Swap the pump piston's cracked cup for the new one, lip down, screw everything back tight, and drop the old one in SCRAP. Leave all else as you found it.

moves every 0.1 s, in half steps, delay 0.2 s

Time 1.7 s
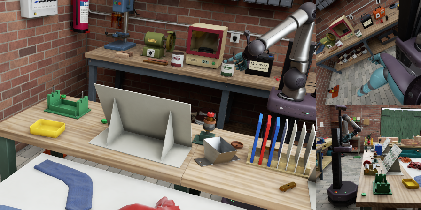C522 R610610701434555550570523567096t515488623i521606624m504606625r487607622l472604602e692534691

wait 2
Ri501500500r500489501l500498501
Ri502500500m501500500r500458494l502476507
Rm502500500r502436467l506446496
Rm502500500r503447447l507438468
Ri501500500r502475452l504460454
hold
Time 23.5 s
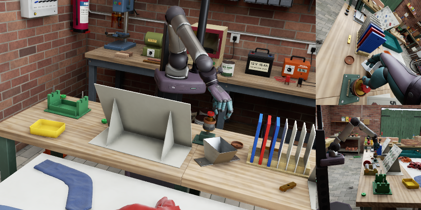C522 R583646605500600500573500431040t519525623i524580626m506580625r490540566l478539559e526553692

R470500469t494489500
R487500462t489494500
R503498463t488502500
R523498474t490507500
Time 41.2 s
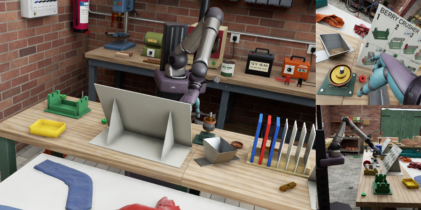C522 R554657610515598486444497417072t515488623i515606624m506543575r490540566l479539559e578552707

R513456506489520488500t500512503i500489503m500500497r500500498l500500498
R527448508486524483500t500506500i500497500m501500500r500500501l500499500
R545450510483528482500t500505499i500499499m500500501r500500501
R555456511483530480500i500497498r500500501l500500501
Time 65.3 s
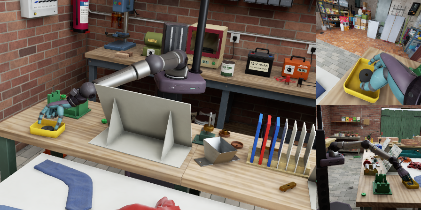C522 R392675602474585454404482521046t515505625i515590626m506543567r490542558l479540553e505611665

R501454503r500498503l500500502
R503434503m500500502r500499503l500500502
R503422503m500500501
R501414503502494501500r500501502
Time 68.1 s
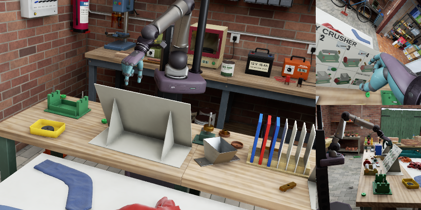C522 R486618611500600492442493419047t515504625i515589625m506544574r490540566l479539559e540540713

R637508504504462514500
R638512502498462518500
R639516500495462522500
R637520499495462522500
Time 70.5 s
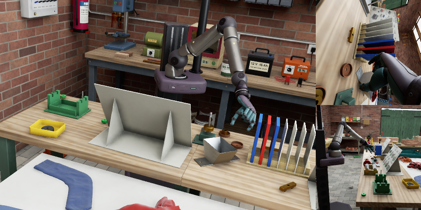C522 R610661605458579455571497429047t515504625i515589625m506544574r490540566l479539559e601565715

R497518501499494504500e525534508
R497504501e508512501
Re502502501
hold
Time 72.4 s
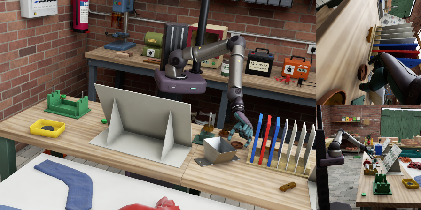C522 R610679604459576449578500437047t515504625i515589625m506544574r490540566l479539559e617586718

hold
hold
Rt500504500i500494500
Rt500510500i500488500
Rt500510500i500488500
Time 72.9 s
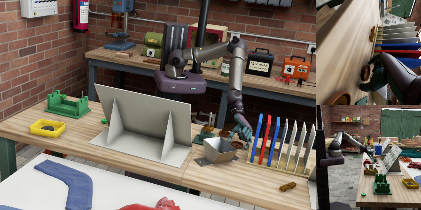C522 R610681604459576449578500437047t515504625i515589625m506544574r490540566l479539559e618590718

Rt500510500i500490500
Rt500498500i500499500
Rt500502499i500495499m500500499r500500499
Rt501507499i501491499m500500497r500500497l500500498
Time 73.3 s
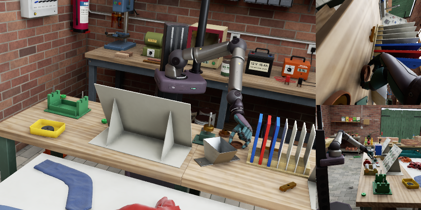C522 R610681604459576449578500437034t515512625i515579626m506544574r490540566l479539559e618590718

Rt501512499i501490499
R497494501m500500497r500500497l501500497
R497478501t500513499i501488498m500500497r500500497
R497458501501500498500i501487498m500500497l501501497
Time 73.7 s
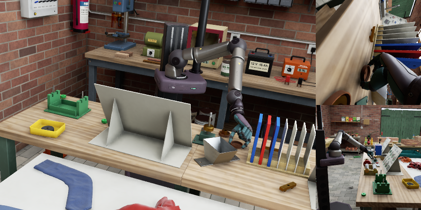C522 R610681604459576449578500437034t516512624i515577625m506544571r490540563l479539558e618590718

R499452504503504490500m500500497r500500497
R498460506508508482500m500500497r500500497l500500498
R500474506513514473500m500500497l500500498
R501482504515516467500m500500497r500501497l500500498
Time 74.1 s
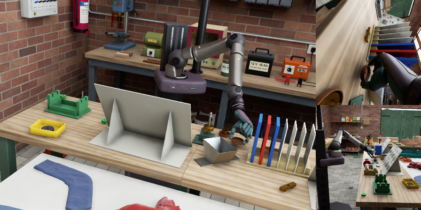C522 R610675604460577450577499436033t515512624i515577625m506544568r490540560l479540555e615584717

R499488502516518463500
R499490504517518461500m500501498l500501498
R499492504517518461500
R501494504518518462500m500501498r499501499
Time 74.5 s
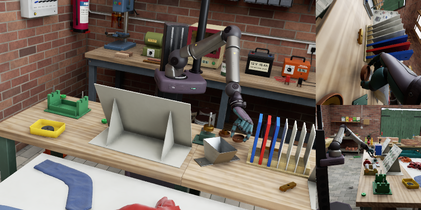C522 R611673605472587461570491429033t515512624i515577625m506544565r490541557l479540552e606573711

R501494504518518462500
R499494504518520462500
R498494506517520459500r500502499l500501500e450480467
R498496508517520461500
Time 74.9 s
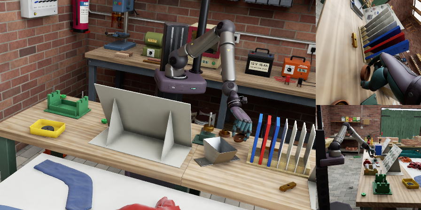C522 R612673606489596473558484420034t515512624i515577625m506545563r490542556l478541551e595566704

R498496506517518461500
R498496506518518462500
R498496506519518460500
R498496506517518459500
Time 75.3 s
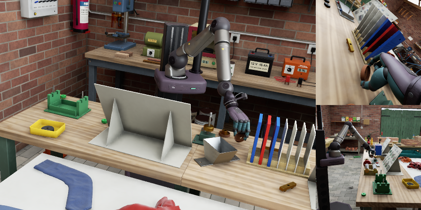C522 R613672607509598483544481413034t515512624i515577625m506545562r490543556l478542551e587562699

R500498506517518461500
R499498508517518461500
R498500508518518462500e470502476
R498500508518518462500e474504477
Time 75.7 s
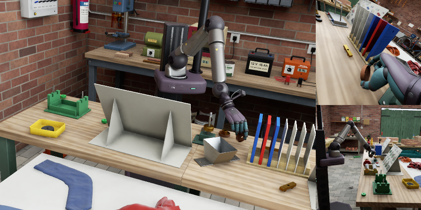C522 R614672608530595491530481407034t515512624i515577625m506545562r490543556l478542551e578561694

R498500506518520462500e474506477
R498500506517520461500
R498500508517520461500
R498502508517518461500
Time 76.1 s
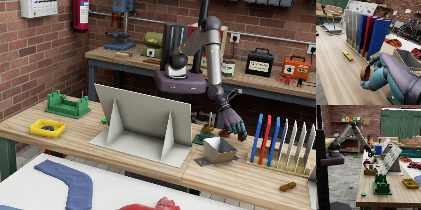C522 R615672609550587496516487402034t515512624i515577625m506545562r490543556l478542551e573561690

R498504506517518461500
R496506505516518463500
R498510506514514471500
R499516508509508480500
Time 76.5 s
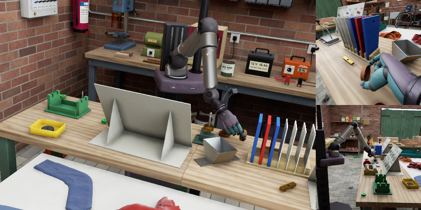C522 R616672610568574497502494400034t515512624i515577625m506545562r490543556l478542551e569563686

R500522506506504489500
R501524504
R499516502
hold
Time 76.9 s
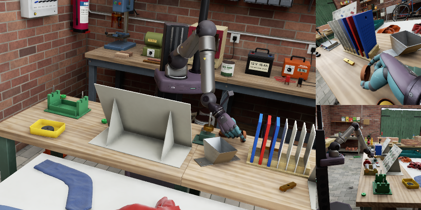C522 R616675611576565497497500400034t515512624i515577625m506545562r490543556l478542551e567566682

hold
hold
Rt500509499i500491499
Rt500503500i500497500
Rt500499500i500501500
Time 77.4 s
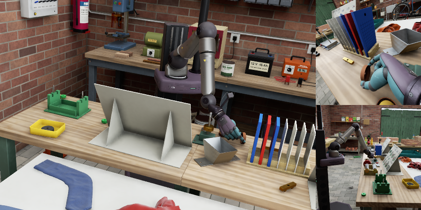C522 R616676611576565498497500400034t515512624i515577625m506545562r490543556l478542551e567567681

Rt500497500i501503500
Rt500495500i500505500
Rt500490500i500512500m500499505r500498504l501498502
Rt500494500i500509500m500499506l501497503
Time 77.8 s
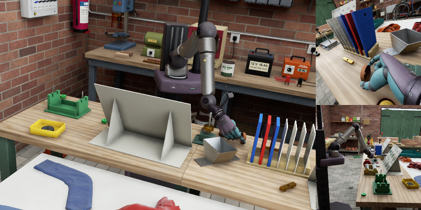C522 R616676611576565498497500400037t515510624i515580625m506545562r490543556l478542551e567567681

Rt500497500m500500506r500498507l501498506
R497498501499500502500t500501500m500500506r500500504l500499505
R499496502500500513500m500500506r500500503
R503492503500500527500r500500502l500500502
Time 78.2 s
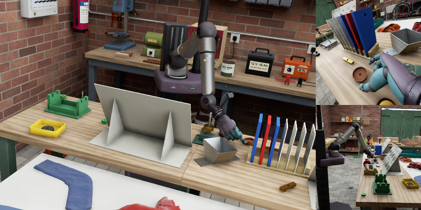C522 R616676611576565498497500400048t515503624i515589625m506544569r490541561l479539555e567567681

R506488502501500538500r500500502l500500502
R506488502500500546500r500500502
R506488502501500549500r500500502
R506488502501502549500
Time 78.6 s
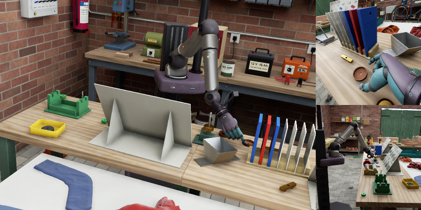C522 R616676611565576498497500400047t515504624i515589625m506544574r490541564l478539559e570565685

R508488502501502549500r500499501
R508488502501500549500
R508490502503500549500
R506492502503500549500e525504514
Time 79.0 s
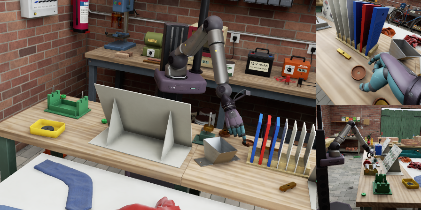C522 R617675611540592498496500400047t515504624i515589625m506544574r490541566l478539559e576561692

R508494502501500549500e526510510
R508496502501500549500
R508496502501500551500
R506498500501500551500
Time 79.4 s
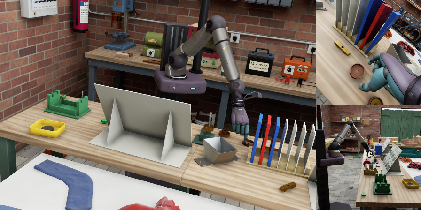C522 R617674611512599500497500400047t515504624i515589625m506544574r490540566l478539559e580560696

R508498502501500549500
R508500502501500549500
R508500502501500549500
R508502502501500549500
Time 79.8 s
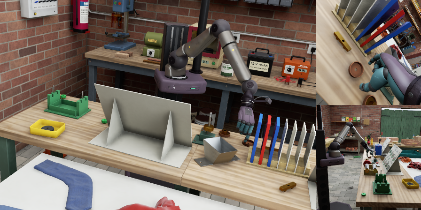C522 R618674611483599501496500400047t515504624i515589625m506544574r490540566l478539559e587565696

R506504502501500549500
R506506502501500549500
R506506502501500549500
R506508502501500549500
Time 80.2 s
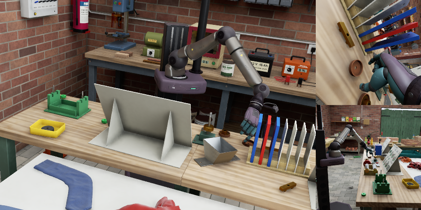C522 R618674611456590501497500400047t515504624i515589625m506544574r490540566l478539559e595573696

R508510502501500549500
R506510502501500549500
R504510501502500547500
R502510501502500540500
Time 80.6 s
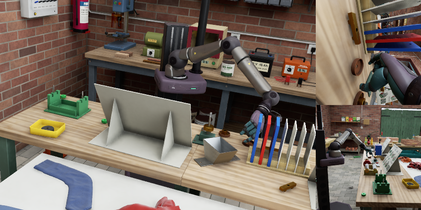C522 R619675611432573502497500400047t515504624i515589625m506544574r490540566l478539559e603585695

R499506502500500527500
hold
hold
hold
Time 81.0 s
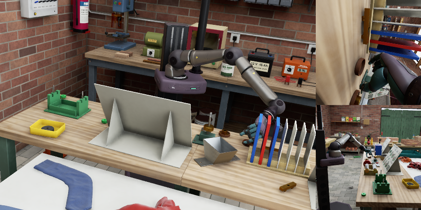C522 R619676611418557503497500400047t515504624i515589625m506544574r490540566l478539559e609598695

hold
R508496501500502487500
R517492499499502477500
R526488498498502466500
R526490498499502464500
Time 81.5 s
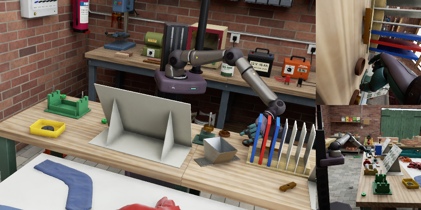C522 R619677611418557503496500400047t515504624i515589625m506544574r490540566l478539559e609599695

R523500499500502468500
R517512499499502477500
R508524501
R502528501
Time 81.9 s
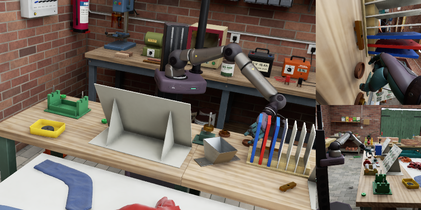C522 R624676611431572503495500400047t515504624i515589625m506544574r490540566l478539559e607593694

R497522501
hold
hold
R497498501
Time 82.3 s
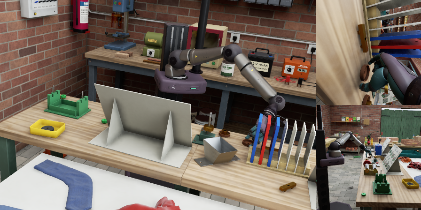C522 R626681611435576504494500400047t515504624i515589625m506544574r490540566l478539559e607594693

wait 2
Rt500511500i500488500
hold
Rt500511500i500489500
Rt500508500i500495500
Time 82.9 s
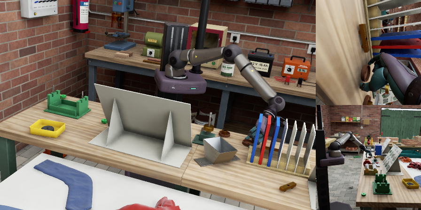C522 R626681611435576504494500400040t515509625i515584626m506544574r490540566l478539559e607595693

Rt500501500
Rt501505499i501492499m500500498r500500498l501500498
Rt501509499i501488498m500500497r500500497
Rm500500497l501501497
R497486501t501513499i501488499m500500497r500500497
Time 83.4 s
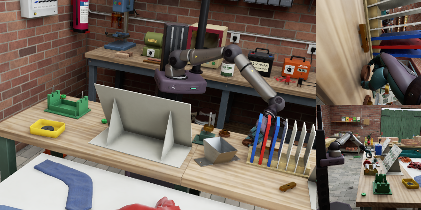C522 R626681611435576504494500400034t515512624i515578625m506544573r490540565l479539558e607595693

R497466501i501489499m500500497r500500497l501501498
R497452503500500494500m500500497l500500498
R494454506499500483500m500500497r500500497l500500498
R489466509498500472500
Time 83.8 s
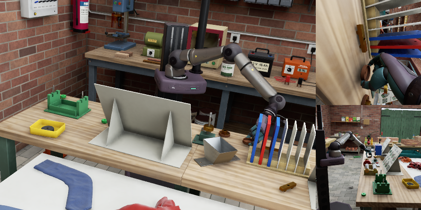C522 R626678611435576503494500400033t515513625i515577625m506544569r490540561l479540556e607594694

R487478508499500462500m500500497r500501497l500501498e457424503
R487486508499500456500e451424503
R489490509499500451500i501488498m500500497r500501498l500501498e448426505
R487492508497500451500e449432507
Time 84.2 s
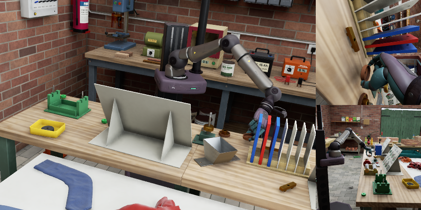C522 R625673611448585503495500400033t515513625i515577625m506544566r490540559l479540553e602582695

R487492508497500451500m500501498r499501499l500501498
R487492508497500451500
R486494510499500451500
R484496510499500451500t500512499r500501499
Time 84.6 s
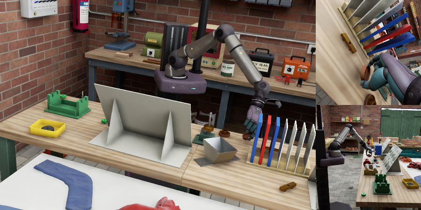C522 R624673612474597501495500400033t515513625i515577625m506545563r490541557l478542551e593570696

R484496510499500451500
R484496510497500451500
R486496510497500451500
R486498510497498451500
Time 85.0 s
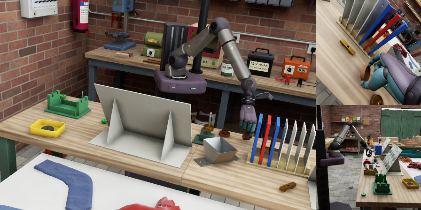C522 R623672614503600500495501400033t515513625i515577625m506545563r490542556l478542551e586562697

R485498508499498451500
R485498508499498451500
R485500508499500451500
R487502508497500451500e494508486
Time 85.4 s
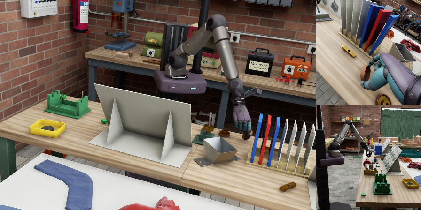C522 R622672615531595499496501400033t515513625i515577625m506545563r490542556l478542551e581559698

R487502508497500451500
R487504506497500451500
R487504506499500451500
R489508507499500458500
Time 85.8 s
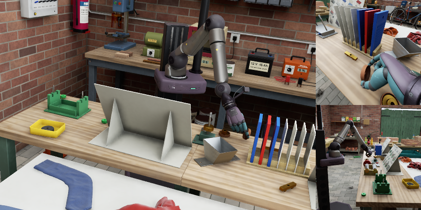C522 R621672616556583498496500400033t515513625i515577625m506545563r490542556l478542551e579559696

R491512508499500470500
R494518506
R496524505498500493500
R497522503
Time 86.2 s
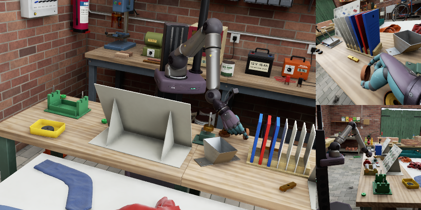C522 R620673617573568497496500400033t515513625i515577625m506545563r490542556l478542551e575563689

hold
hold
hold
hold
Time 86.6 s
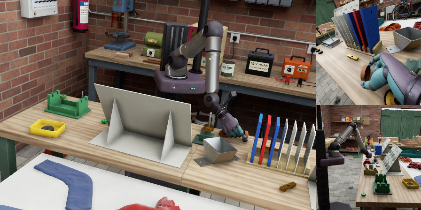C522 R620677617575566497496500400033t515513625i515577625m506545563r490542556l478542551e576566686

hold
R499502502501500503500
hold
hold
hold
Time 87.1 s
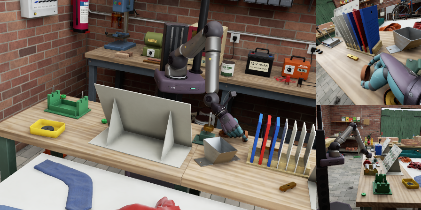C522 R620677617574567497496500400033t515513625i515577625m506545563r490542556l478542551e576567686

R499500502499498502500t500509499i500492499
Rt500503500i500497500
Rt500499500i500501500
Rt500497500i500503500
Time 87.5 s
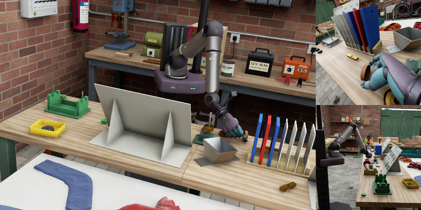C522 R620677617574567497496500400033t515513625i515577625m506545563r490542556l478542551e576566686

Rt499495500i500505500
Rt499490500i500512500m500499505r500500503l500498504
Rt500493500i500510500m500499506r500499504l500499503
Rt500497500i500506500m500500506r500498507l501498506
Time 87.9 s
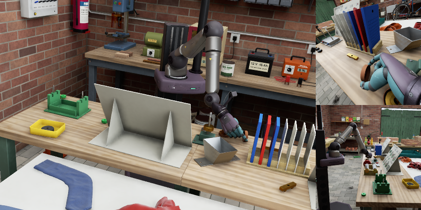C522 R620677617573568498497500400039t515509625i515581625m506545563r490542556l478542551e576566686

R497498501499502502500m500500506r500500504l500499502
R499494502500500513500m500500505r500500504l501498503
R503490503500500525500m500499504r500500502l501499503e521480534
R506484502501500538500r500500502e525472546
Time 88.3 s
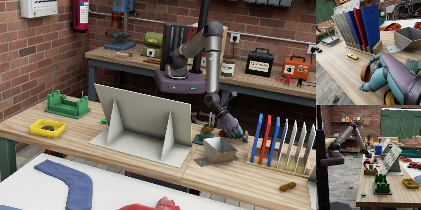C522 R620677617573568497496500400048t515504625i515590625m506544571r490541562l478539556e577566687

R506484502501500544500m500500501r500500502e528472551
R506484502502500547500
R506484502501500549500r500499501l500501501
R506484502501500549500
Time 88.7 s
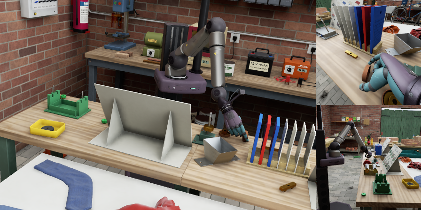C522 R621676617557582498497500400048t515504625i515589625m506544574r490541565l479539559e580562693

R506486502501500549500
R506488502501502549500
R508490502501500549500
R508492502501500549500
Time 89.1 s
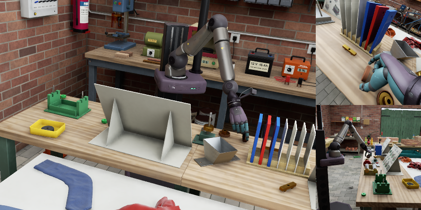C522 R621674617531595499497500400048t515504625i515589625m506544574r490540566l479539559e583559700

R508494502501500549500
R508496502502500547500
R508498502502500547500e531528495
R508498502501500549500
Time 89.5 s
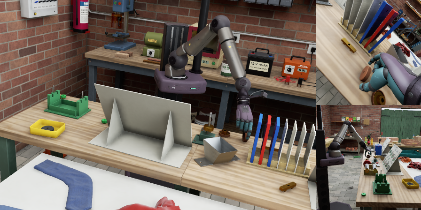C522 R622673617503600500497500400048t515504625i515589625m506544574r490540566l479539559e587560702

R506500500501500549500
R506502502501502549500
R506504502501500549500
R506504502501500549500
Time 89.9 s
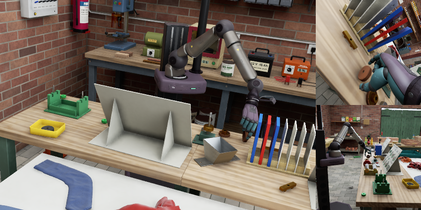C522 R622673617475597501497500400048t515504625i515589625m506544574r490540566l479539559e593565702

R506506502501500549500
R506508502502500547500
R506510502502500547500
R506512502502500547500
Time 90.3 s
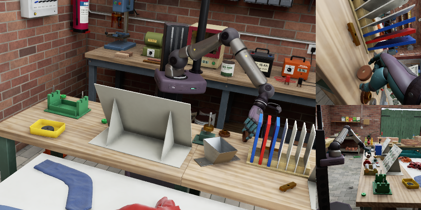C522 R622674617448586502496500400048t515504625i515589625m506544574r490540566l479539559e601575701

R506514502501500549500
R504514501501500544500
R504512501502500540500
R501508503500500527500
